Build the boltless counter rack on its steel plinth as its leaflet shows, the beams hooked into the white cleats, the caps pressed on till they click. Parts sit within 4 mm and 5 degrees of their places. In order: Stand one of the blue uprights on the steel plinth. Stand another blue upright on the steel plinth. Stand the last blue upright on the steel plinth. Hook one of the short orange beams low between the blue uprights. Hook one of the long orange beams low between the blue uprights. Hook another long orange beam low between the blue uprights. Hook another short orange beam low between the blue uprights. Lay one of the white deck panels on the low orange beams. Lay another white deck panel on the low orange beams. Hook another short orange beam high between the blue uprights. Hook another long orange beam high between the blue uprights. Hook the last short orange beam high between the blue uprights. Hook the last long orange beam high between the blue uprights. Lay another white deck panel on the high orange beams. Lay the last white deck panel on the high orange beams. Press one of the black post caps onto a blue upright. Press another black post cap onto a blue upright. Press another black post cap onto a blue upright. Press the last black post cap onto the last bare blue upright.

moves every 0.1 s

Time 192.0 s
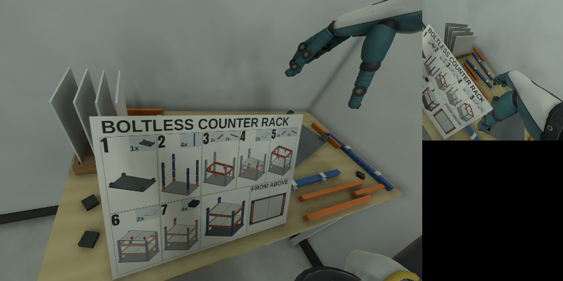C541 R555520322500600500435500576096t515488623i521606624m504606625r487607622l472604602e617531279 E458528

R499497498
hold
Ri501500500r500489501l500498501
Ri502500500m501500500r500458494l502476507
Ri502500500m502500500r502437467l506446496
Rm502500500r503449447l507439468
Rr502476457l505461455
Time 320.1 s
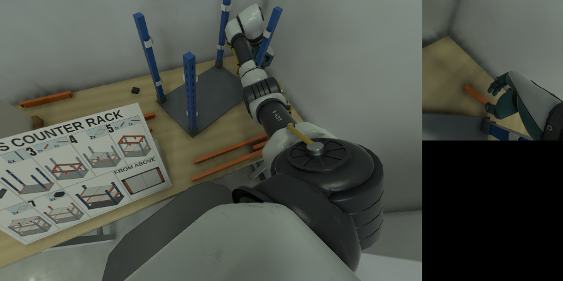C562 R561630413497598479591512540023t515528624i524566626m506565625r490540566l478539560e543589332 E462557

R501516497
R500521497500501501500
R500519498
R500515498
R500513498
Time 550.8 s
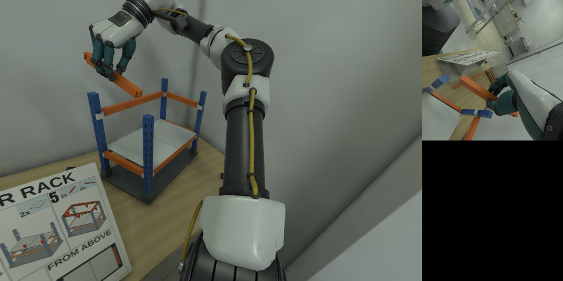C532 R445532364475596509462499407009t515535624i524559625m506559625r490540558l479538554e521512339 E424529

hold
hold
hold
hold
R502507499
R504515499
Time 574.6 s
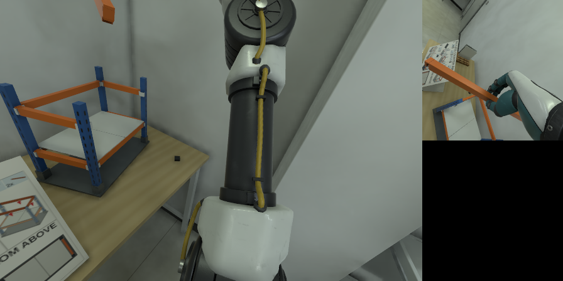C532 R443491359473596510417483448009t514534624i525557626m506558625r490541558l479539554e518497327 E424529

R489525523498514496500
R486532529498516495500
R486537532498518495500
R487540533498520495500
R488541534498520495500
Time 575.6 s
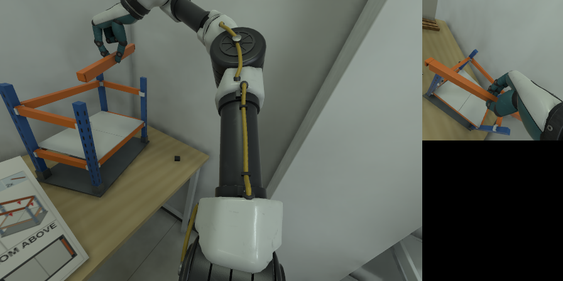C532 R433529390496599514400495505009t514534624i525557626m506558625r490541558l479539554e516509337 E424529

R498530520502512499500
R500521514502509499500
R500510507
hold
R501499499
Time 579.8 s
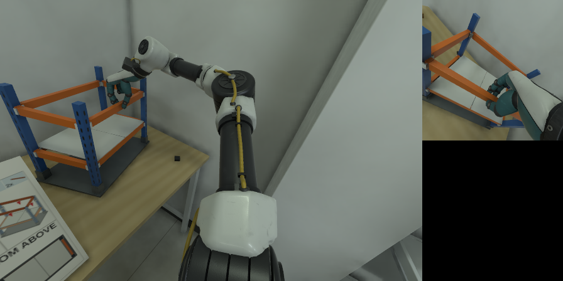C532 R431568397495600501402495518009t514534624i525557626m506558625r490541558l479539554e520527347 E424529

hold
R501500498
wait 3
Rt501510497i499495498m500495498
Rt501500500i500499500m500499500
Rt500498500i500502500m500502500
Rt500496500i500504500m500505500
Rt500491500i500514500m500511500r500500502l500500501
Rt500491500i499512499m500509500r500498503l500500503
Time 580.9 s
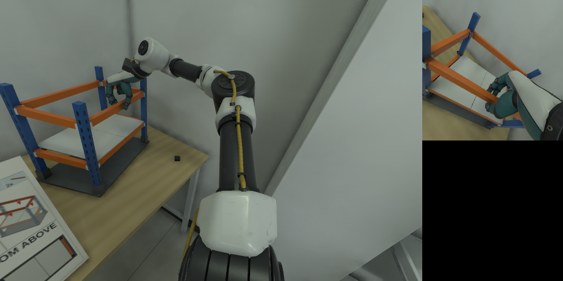C532 R431568397495600501402495518024t514527624i525566626m506566626r491540559l479538555e520527347 E424529

Rt501496500i499507499m500505500r500500505
Rt501500500i499500499
R502492498r500501503l500500502
R502482498t500501500
R499471496501499501500r500500502
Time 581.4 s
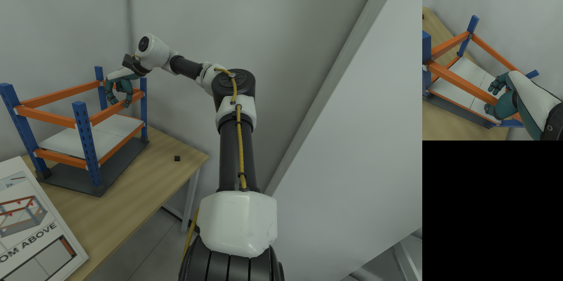C532 R432566397495600501402495518029t515525624i524569625m506568626r491540564l479538558e520526346 E424529

R495466491502497501500r499500502l500500501
R488467482503493502500l500501501
R480470473504487503500
R475474465505483504500
R473476462505482504500
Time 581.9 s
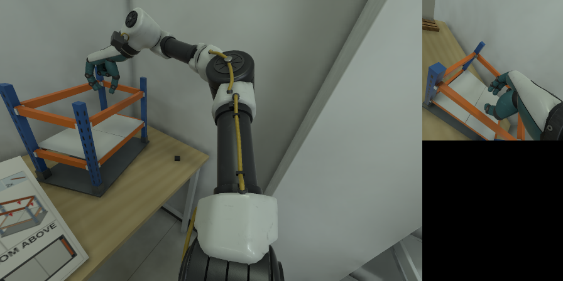C532 R423551387490599506400490500029t515525624i524569625m506568626r490540566l478539559e516518343 E424529

R474477460505483505500
R475478459505483505500
R476479457505482505500
R476480456505482505500
R477482456505483505500
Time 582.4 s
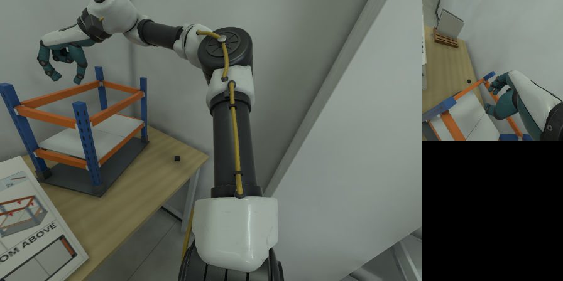C532 R410541367481598510406484470029t515525624i524569625m506568626r490540566l478539559e511509337 E424529

R480485459505485505500
R485487465504487504500
R489490474502490503500
R493493482501494502500
R497497490500497501500
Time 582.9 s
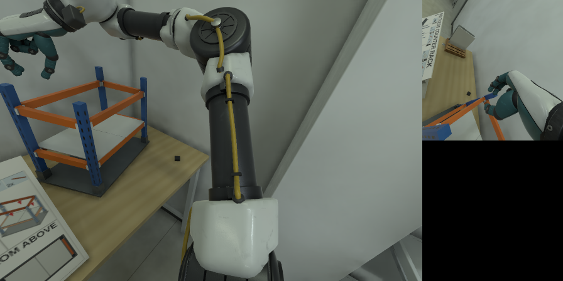C532 R403537354474596511413482453029t515525624i524569625m506568626r490540566l478539559e508504333 E424529

hold
hold
hold
R501498498
hold
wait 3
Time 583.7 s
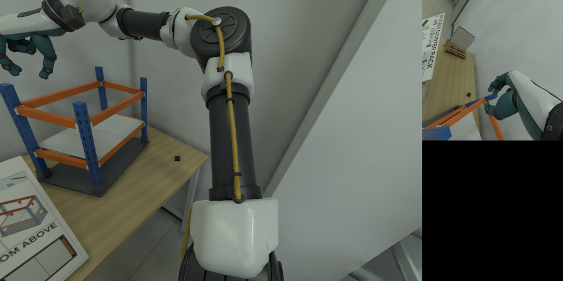C532 R403537354474596511414482453029t515525624i524569625m506568626r490540566l478539559e508504333 E424529

B504504507
B512512520
R498499497501500500500 B521521535
B529529548
B536536559
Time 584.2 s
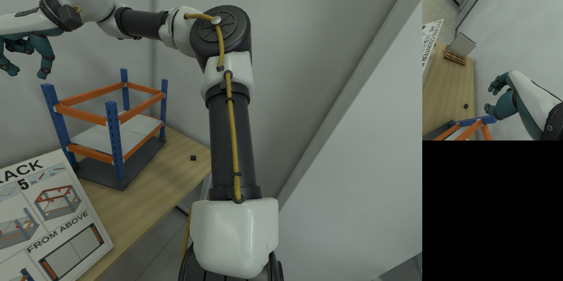C532 R402537353473596511414481453029t515525624i524569625m506568626r490540566l478539559e506503331 E424529

B541542568
B543546573
B544548576
B545548577
B543545573
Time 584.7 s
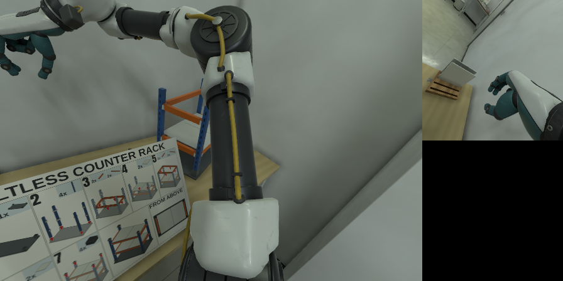C532 R403537354474596511414482453029t515525624i524569625m506568626r490540566l478539559e508503332 E424529

B539540566
B533534556
B526526543
B518518530
B509509516
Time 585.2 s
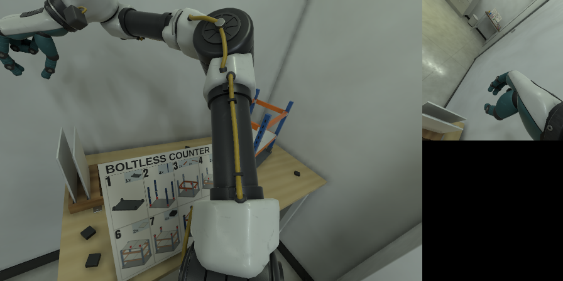C531 R404537355474596512414482453029t515525624i524569625m506568626r490540566l478539559e510504334 E424529

hold
hold
hold
hold
hold
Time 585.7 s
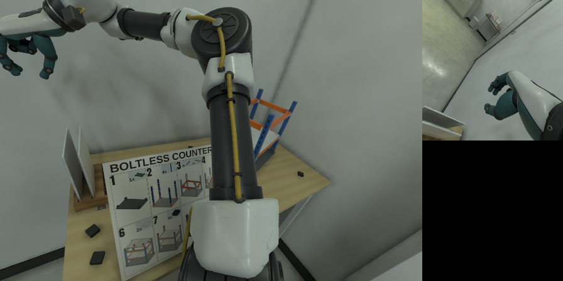C532 R403537354473596511414481453029t515525624i524569625m506568626r490540566l478539559e507504332 E424529

hold
hold
hold
hold
hold
